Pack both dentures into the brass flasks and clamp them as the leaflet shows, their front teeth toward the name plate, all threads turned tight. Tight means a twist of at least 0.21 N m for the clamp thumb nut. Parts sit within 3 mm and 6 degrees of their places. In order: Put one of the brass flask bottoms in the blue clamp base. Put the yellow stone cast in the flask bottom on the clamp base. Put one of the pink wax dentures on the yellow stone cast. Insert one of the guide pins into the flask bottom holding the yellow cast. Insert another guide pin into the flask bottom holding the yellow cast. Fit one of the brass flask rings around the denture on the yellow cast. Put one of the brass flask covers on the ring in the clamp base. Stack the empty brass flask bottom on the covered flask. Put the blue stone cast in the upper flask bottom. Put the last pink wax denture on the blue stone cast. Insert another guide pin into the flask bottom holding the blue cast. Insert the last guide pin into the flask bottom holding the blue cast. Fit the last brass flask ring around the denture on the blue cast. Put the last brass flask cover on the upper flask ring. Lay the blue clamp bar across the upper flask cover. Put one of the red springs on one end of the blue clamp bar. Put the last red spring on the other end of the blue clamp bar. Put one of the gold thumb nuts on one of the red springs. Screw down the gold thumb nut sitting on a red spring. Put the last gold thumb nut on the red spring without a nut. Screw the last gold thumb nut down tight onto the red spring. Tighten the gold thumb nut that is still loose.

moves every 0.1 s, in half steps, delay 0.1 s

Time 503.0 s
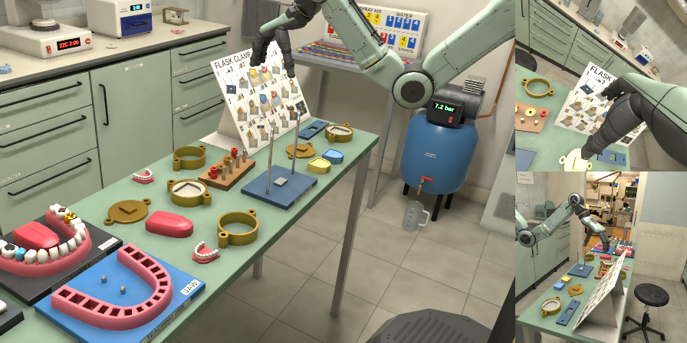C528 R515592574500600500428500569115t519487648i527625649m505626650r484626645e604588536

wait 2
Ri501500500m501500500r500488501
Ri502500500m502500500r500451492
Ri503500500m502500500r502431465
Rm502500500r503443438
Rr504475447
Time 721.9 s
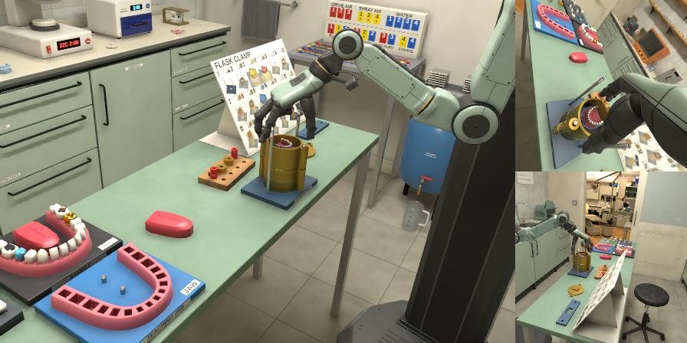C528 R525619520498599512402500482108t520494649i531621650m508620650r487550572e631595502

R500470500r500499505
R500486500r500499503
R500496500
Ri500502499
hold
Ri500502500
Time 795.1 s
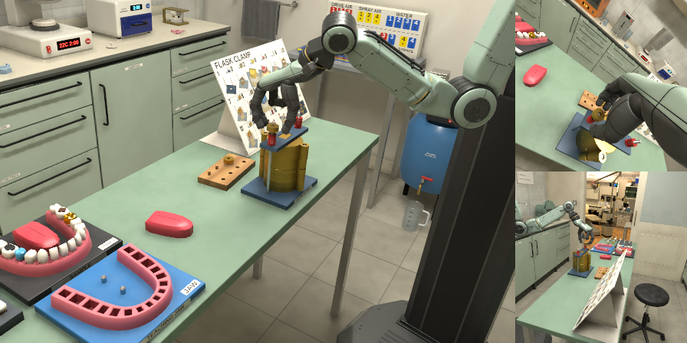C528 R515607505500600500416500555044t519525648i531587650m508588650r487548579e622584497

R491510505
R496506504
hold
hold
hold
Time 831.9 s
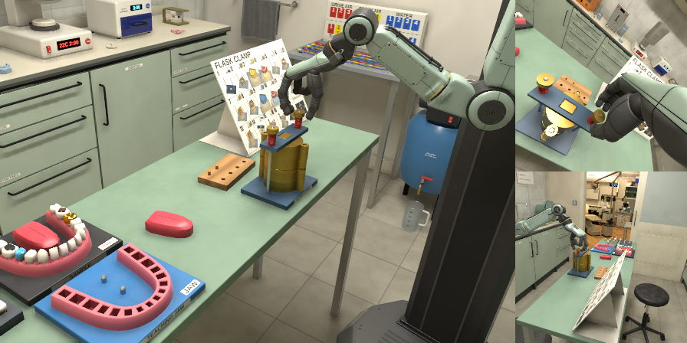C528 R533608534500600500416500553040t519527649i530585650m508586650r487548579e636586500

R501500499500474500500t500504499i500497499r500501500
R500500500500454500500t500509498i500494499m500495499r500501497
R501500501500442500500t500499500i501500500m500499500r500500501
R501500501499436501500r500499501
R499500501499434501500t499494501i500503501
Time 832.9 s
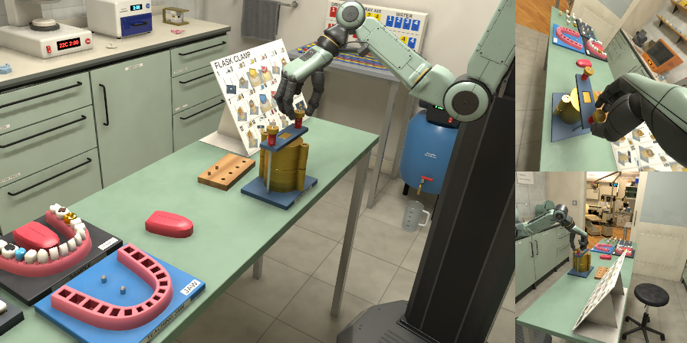C528 R533608534500600500409500459034t519529648i531583650m508583650r487548579e626584509

R500500500499432499500
R500498500499454499500
hold
hold
R503500500500500500500
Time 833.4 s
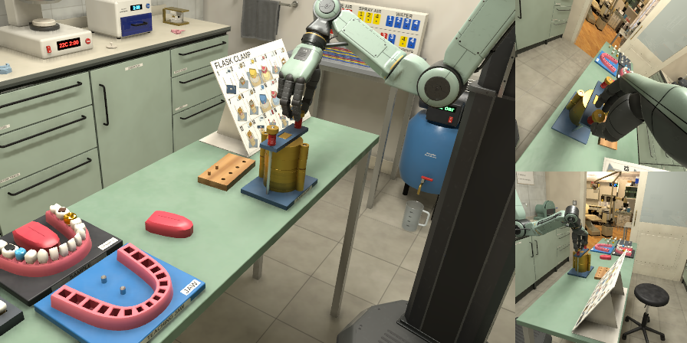C528 R533608534500600500441500419034t519529648i531583650m508583650r487548579e614580517

hold
Ri500499499
Rt500503500i500495499m500496500
R500502500500502500500t500504500i500495500m500495500
Rm500495500
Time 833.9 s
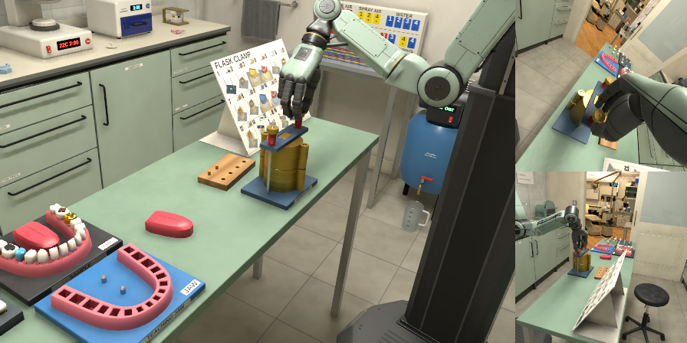C528 R533608534500600500441500419033t519530648i531582650m508583650r487548579e614580517

R501500499500502500500t500503500i500496500m500495500
Rt500503500i500495500m500495500
R499500499500502500500t500498500i500495500m501500500
R500500500500504500500t501506499i500498499m500497498
Rt502519495i499493497m499491496r500501497
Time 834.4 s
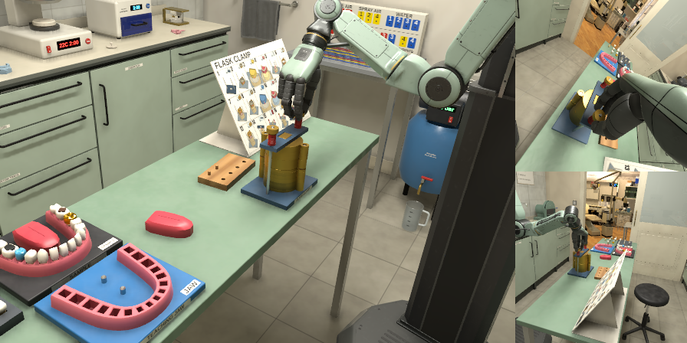C528 R533608534500600500440500420024t519532649i531575650m508576650r487548579e615580517

R501500501500516500500t503524493i498491497m499489496r500500496
R500498500500536500500i498491497
R500498500500554500500i498490497m500489496r500500497
R500498497500566500500r500500497
R501498499500574500500t502523493i498489497r500500497
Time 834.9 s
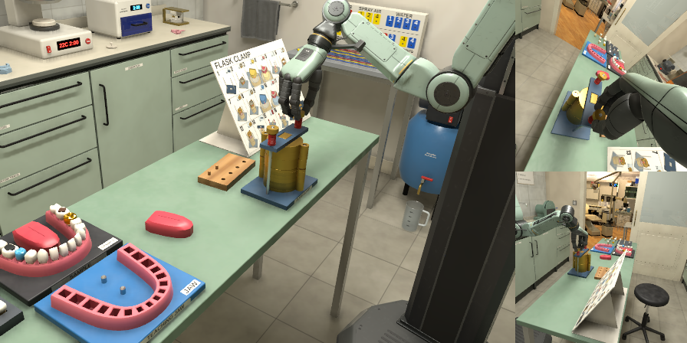C528 R533608534500600499421500438021t520535648i531574650m508575650r487548575e621583513

R500500500500576500500t503526491i498487496m499487495r500501497
R500500500503576500500t503529490i498486495m499485494r500501497
R501498499503572500500t503531489i498485495r500501497
R501498499501566501500r500501497
R500500500500558500500m499484493
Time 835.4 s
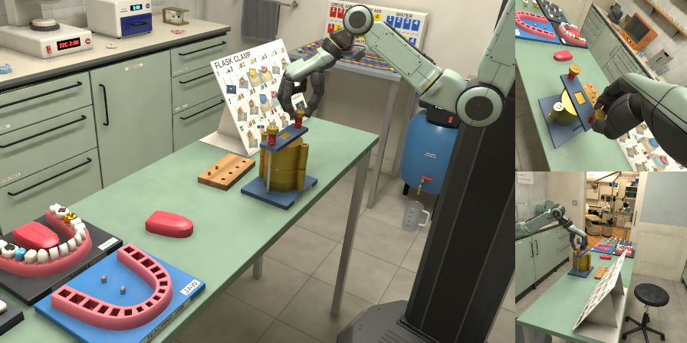C528 R533608534500600500400500505020t519536648i531574650m508575650r487550570e634586503

R500498500500542500500
R500498500500520500500r500502499
Rt503525492i498488496m500487495
Rt503523493i498489496m500488495
Rt503526491i498488495m499487494
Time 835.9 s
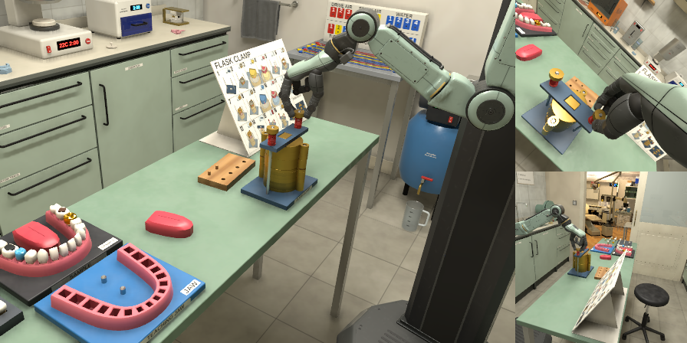C528 R533608534500600499407500535020t519536648i531574650m508575650r487552567e637586500

R500498500500506500500t503528490i497487495m499486494
R500498500500518500500t503525492i498489496m499487495
R500498500500530500500t503524492m500488495
R501498501501540499500t503521493i498490497m500489496
R500498500501546499500
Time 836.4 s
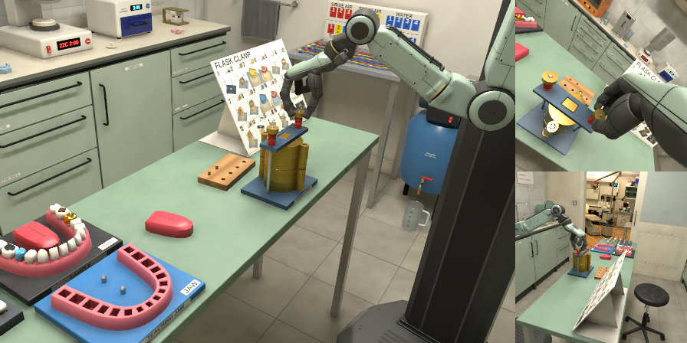C528 R533608534500600499412500547020t519535648i531574649m508575650r487552567e637586500

R500498500500546500500
R503498500500544500500
R503498500500538500500
R500498500500526500500
Rt503523493i498488496m499488495
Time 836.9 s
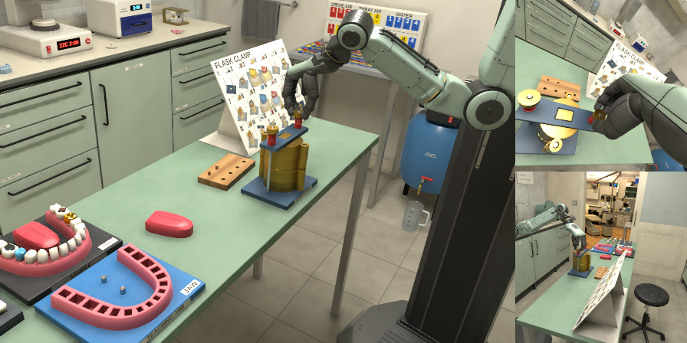C528 R533608534499600500440500580021t519535648i531574650m508575650r487552567e633586500

Rt503526491i498487496m499486494
Rt504529490i498486495m499485493
Rt504531489i498485495m500484493
R503498500500508500500
R503498500500518500500
R501498501499528499500
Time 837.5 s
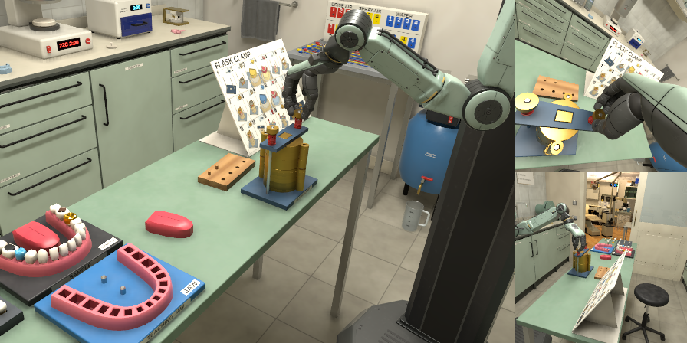C528 R533608534499600500444500583020t518536648i532574650m509575650r487552567e632586500

R500498500499538499500
R501498499500544500500
R503498500500546500500
R503498500499542499500t506531489
R503498500500536497500
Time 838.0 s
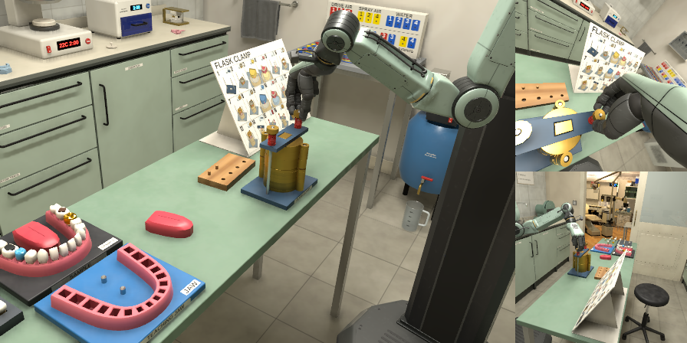C528 R533608534499600500476500597020t517536648i532573650m509576650r487552567e624584499

R503498500501526499500
Rt507531489
hold
hold
Rt504518495i498492497m499491496
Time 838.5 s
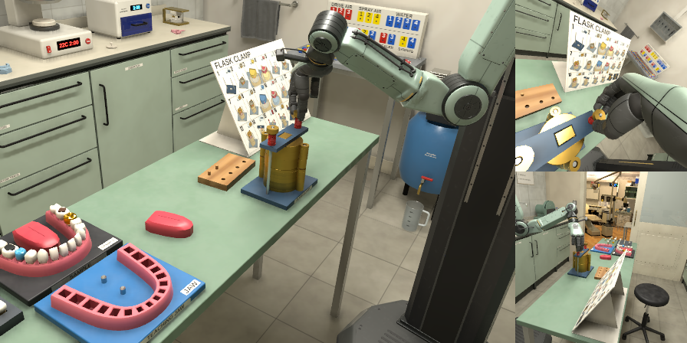C528 R533608534500600500495500600020t518536648i532573650m509576650r487552567e619583499

Rt500502500i500499500m500499500
Rt499500500i500501500m500501500
Rt500499500
Ri500501500
R501500499t500500499m500501500
Rt500496499i500504499m500504499
Rt501496499i499506499m499505499r500498505
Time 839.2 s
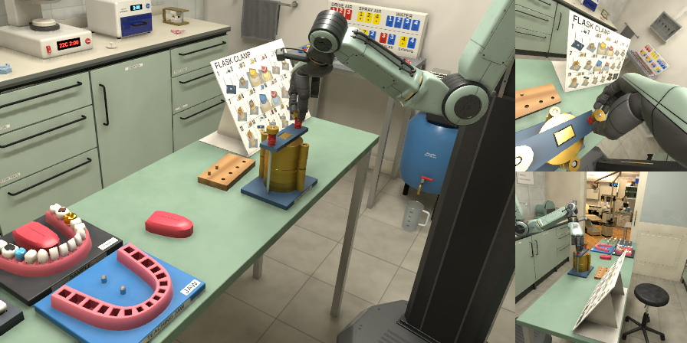C528 R533608534500600500495500600025t518533649i532576650m509578650r487552567e619583499

Rt501498501i499506500m499503500r500496508
Rt501501501i499503501r500497508
Ri499500500m500499500r500499506
Rt501501500i499499500r500500504
Rr500500503
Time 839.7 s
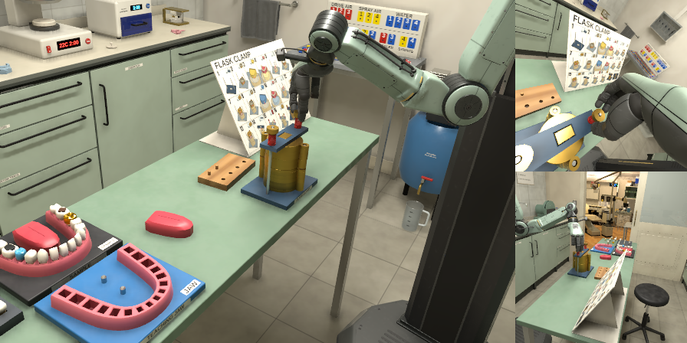C528 R533608534500600500495500600033t518530649i531582650m508582650r487548576e619583499

hold
hold
R500500500500478500500t500499500i500501500m500501500
R500500500499454499500
R501500501500438500500
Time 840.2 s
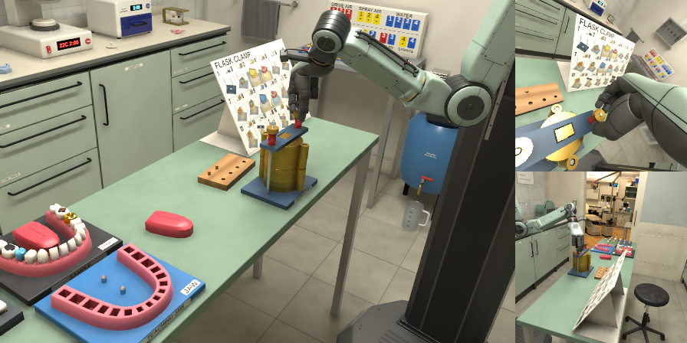C528 R533608534500600500483500599032t519531649i530582650m508582650r487548579e621584499

R501500501499430501500m500501500
R503500500499434501500
R500500500500446503500
R500500500501470501500
hold
